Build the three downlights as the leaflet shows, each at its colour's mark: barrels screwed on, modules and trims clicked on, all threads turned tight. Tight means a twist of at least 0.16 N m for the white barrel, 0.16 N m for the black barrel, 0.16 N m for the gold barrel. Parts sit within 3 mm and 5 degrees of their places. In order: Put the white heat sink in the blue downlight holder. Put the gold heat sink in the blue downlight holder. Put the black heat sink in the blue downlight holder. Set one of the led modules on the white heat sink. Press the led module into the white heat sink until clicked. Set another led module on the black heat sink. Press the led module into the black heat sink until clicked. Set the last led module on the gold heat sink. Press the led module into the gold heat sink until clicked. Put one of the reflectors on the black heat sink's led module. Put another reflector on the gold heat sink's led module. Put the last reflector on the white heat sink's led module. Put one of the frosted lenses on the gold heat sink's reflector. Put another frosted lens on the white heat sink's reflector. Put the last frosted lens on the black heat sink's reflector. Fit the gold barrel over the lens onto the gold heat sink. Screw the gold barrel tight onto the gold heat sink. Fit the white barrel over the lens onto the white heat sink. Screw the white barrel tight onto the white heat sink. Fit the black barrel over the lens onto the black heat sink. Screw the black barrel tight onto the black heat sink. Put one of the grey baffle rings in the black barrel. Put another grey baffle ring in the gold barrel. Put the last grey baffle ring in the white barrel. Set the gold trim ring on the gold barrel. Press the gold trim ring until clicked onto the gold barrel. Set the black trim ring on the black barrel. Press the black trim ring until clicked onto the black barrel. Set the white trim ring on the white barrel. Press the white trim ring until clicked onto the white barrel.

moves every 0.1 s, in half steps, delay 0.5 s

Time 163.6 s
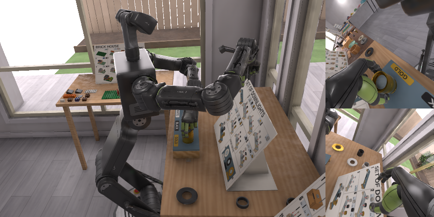C532 R582645531500600500547500588065t515507624i524587625m506587626r490540566l478539559e535618448 L512705522500600501513499599063t515492624i523414625m506415625r490461564l478461559e518668620

L497498503502460499500t500496500i500499500m500505500
Lt500501500i501500500m500500501
Lt501493500i500504500m500503500r500500499
Lt501485498i499509499m500507498r500500497l501500497
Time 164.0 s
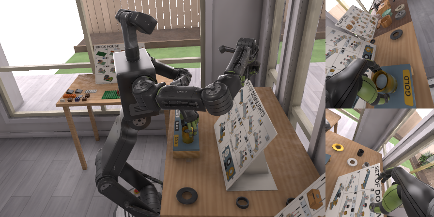C532 R582645531500600500547500588065t515507624i524587625m506587626r490540566l478539559e535618448 L512705522499600500440500580058t515490625i523417625m506417625r490460566l478461559e512680613

L497498503500506500500t501480497i499511499m500510497
L498500501500530500500r500500497
L497500500500560500500t501480497i499512499m499512498r500500497l501500498
L497500500501588502500l501499498
